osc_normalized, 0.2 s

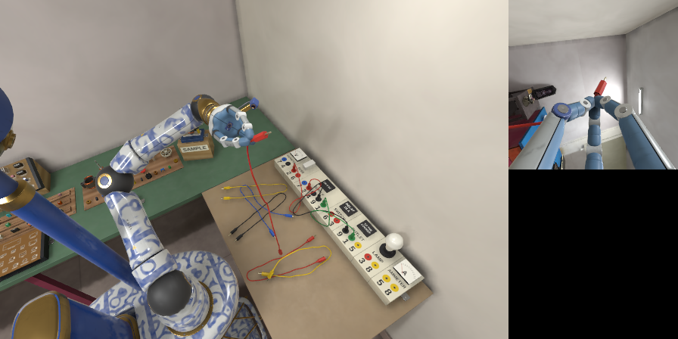R 375 62 688, 9 -97 24, -62 13 78, 0, tips 0 -4 147, 5 5 149, -6 6 148. Base. Camera 233 -305 1052, 24 60 -76, 88 -47 -10

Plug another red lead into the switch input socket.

[-0.006, 0.006, 0.140, 0.000, 0.000, 0.000, 0.97, 0.000, 0.000, 0.000, 0.000, 0.000, 0.000, 0.000, 0.000, 0.000, 0.000, 0.000, 0.000]
